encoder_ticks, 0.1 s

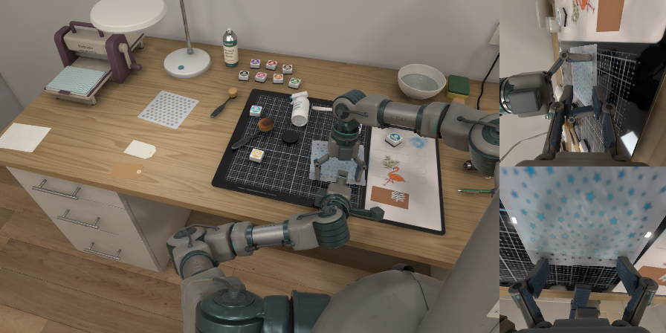R joints 112 1 -118 62 -54 80 50, 554 17 12, -26 0 -97, 1 -100 -1, 96. L joints 55 28 -70 131 -7 -86 -26, 512 18 52, 88 -23 -42, -40 11 -91, 30. Torso joints 197. Base. Camera -63 185 788, 64 8 -77, 9 -100 -2
3321,2062,700,2749,1430,2956,2618,96,2679,2366,1246,3542,1969,1069,1757,30,197,0,0,2048

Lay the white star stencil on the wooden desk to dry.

3312,2058,695,2744,1423,2949,2618,91,2677,2361,1245,3529,1965,1073,1761,27,197,0,0,2048
